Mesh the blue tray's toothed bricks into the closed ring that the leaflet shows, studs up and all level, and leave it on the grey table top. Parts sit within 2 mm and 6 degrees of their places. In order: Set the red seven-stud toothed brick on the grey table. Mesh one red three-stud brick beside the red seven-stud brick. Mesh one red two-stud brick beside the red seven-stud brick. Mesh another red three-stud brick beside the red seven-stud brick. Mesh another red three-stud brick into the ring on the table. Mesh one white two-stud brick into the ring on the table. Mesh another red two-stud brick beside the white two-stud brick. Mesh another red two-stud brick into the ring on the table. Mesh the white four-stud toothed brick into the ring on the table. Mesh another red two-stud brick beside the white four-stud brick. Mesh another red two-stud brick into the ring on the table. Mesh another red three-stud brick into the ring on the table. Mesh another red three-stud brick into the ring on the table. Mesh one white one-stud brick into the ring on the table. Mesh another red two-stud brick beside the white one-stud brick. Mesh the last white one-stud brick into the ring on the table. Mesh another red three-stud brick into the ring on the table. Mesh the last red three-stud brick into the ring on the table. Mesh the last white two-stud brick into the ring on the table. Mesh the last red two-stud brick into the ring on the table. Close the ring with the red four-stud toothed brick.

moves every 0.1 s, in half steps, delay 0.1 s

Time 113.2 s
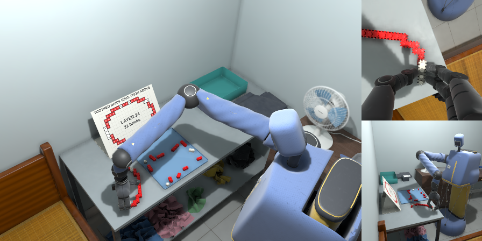C544 R439874486501600498519498402015t500481677i515519678m485518679e519753556

hold
hold
hold
R502498498
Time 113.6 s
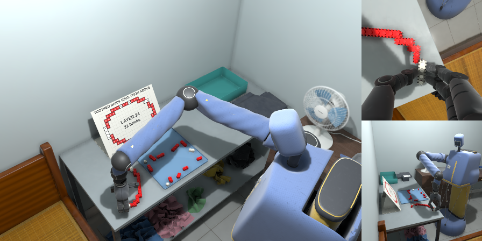C544 R439874484500600498517498402015t500481677i515519678m485518679e518754554

hold
hold
R502498500
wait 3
R502502498
R502506498502500500500
R502508498
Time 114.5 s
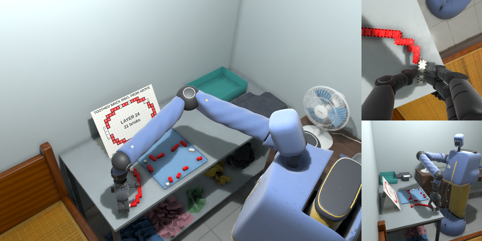C544 R439875484500600498518498402015t500481677i515519678m485518679e518755554

R502508498
R502508500
R500508500
hold
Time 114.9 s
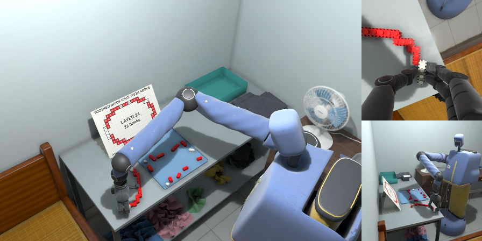C544 R439877484500600498518498402015t500481677i515519678m485518679e517756554

R502500498
hold
hold
hold
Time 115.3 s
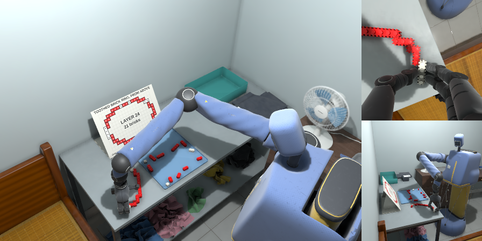C544 R439878484500600498518498402015t500481677i515519678m485518679e517756554

R502502498
R502508498
R500510498
R500508500
R502504500
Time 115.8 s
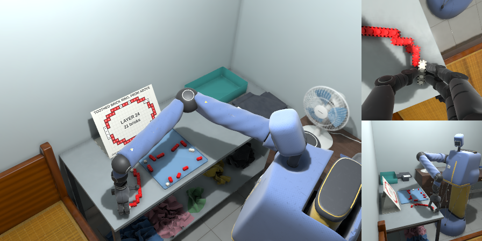C544 R439879484500600498518498402015t500481677i515519678m485518679e517758553

hold
R502500498
Rt500503498i500498499m500498499
Rt500501500i500499500m500499500
R500498500t500499500i500501500m500501500
